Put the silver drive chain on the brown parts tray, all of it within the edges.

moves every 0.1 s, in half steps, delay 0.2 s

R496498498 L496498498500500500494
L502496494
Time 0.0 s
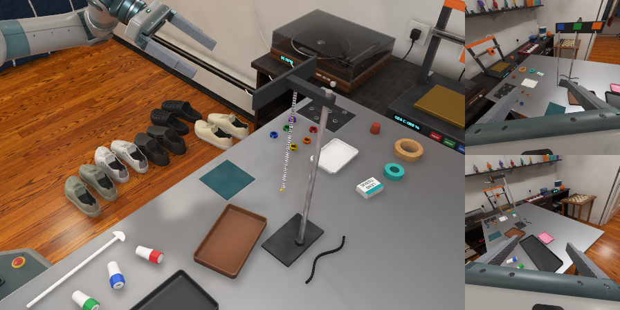C543 R418642315588543520507528404128e311682286 L486626469584548474472497404128e398644547

L510494487502500501479
L527492472501502503500
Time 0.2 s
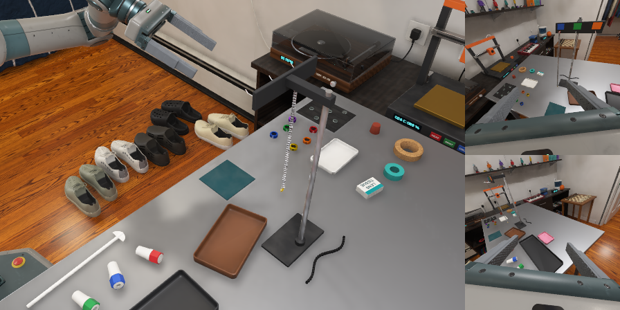C543 R418642315588543520507528404128e311682286 L487626469584548474472497404122e398643547

L545490454502502505478
L566486434504502506500
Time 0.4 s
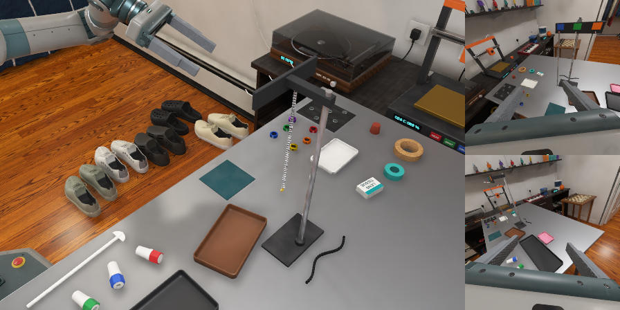C543 R418642315588543520507528404128e311682286 L489626467583549474471497404091e399641547

L583482419503504508476
R497498501 L591478410505504509500
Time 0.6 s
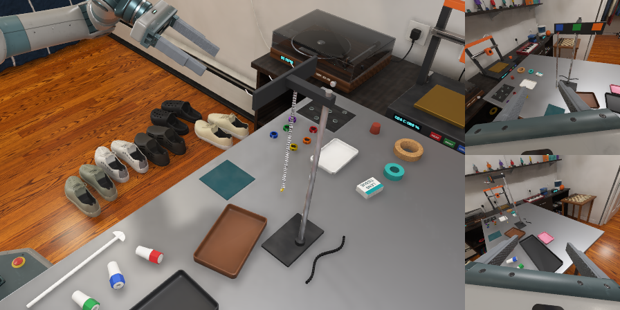C543 R418642315588543520507528404128e311682286 L494625462582551474471498404069e403632547

L595478405505504509475
L598476404505504509500e559282414
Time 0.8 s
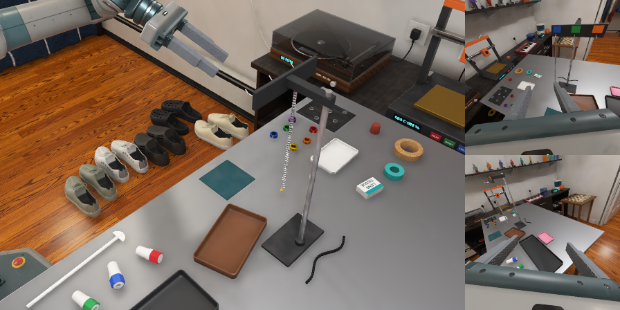C543 R418642315588543519507528404128e311682286 L500624457581553473470498405059e407617545

L598476404504506510500e561312393
L594474407506506511500e559346382
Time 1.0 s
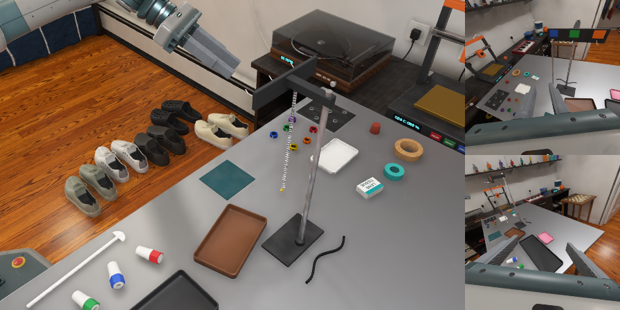C543 R418642315588543520507528404128e312682286 L509622448579556474469499405034e411599540

L589474413506506511500
L573474426505506509500
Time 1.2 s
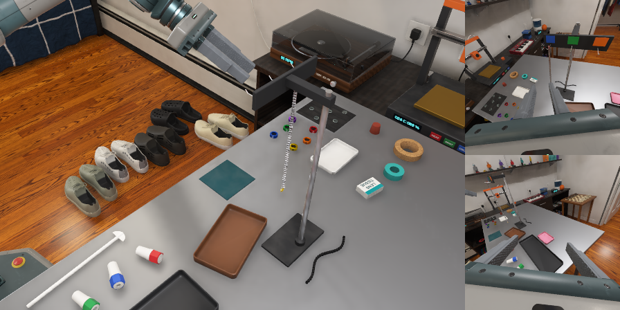C543 R418642315588543520507528404128e312682286 L517621442576559474468500405034e416586532

L553478444503504508500
L532482463
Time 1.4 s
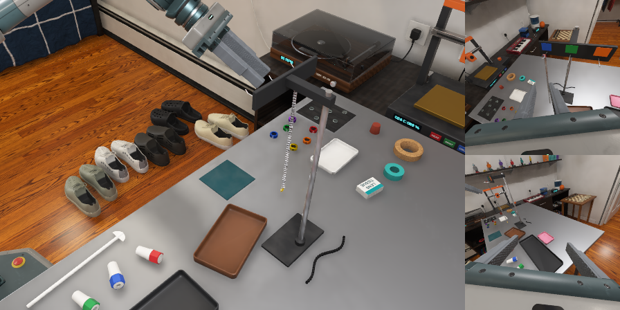C543 R418642315588543520507528404128e312682286 L522620437575561474467500406034e420578523

hold
L504492491500502500500
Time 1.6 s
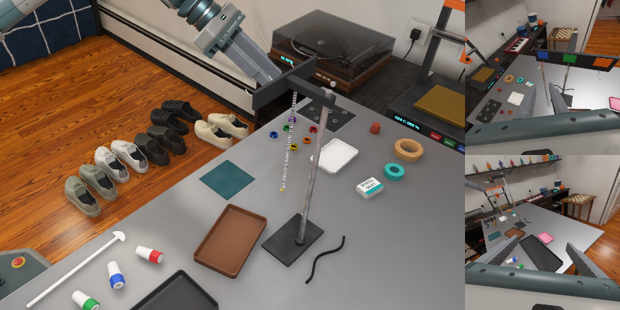C543 R418642315588543520507528404128e312682286 L526618433573563474466500406034e422574518

hold
hold
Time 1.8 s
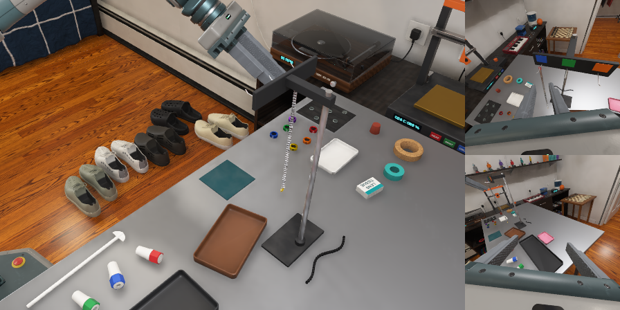C543 R418642315588543520507528404128e312682286 L527618433573563473466500406034e422573516

hold
hold
hold
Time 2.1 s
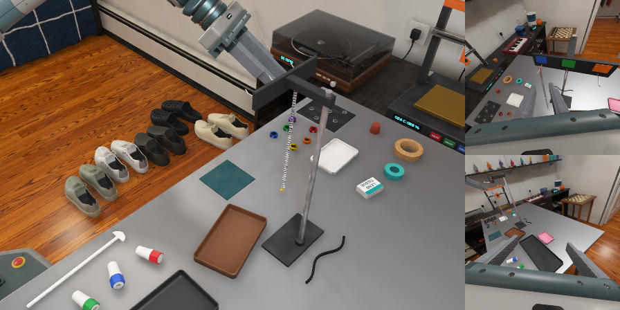C543 R418642315588543520507528404128e312682286 L527618433573563473465500406034e422573516

hold
L494494500
hold
L493494501
hold
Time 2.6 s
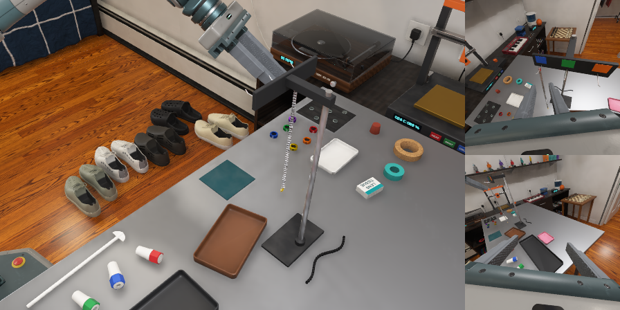C543 R418642315588543520507528404128e312682286 L526617433573563473465500406034e422573516

hold
hold
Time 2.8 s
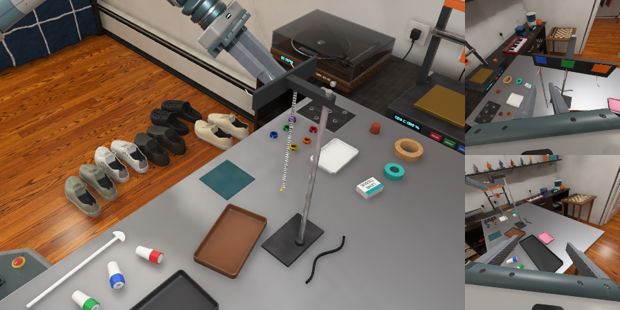C543 R418642315588543520507528404128e312682286 L526617433573563473465500406034e422573517

L503498497500500500496
L512500492500500500490
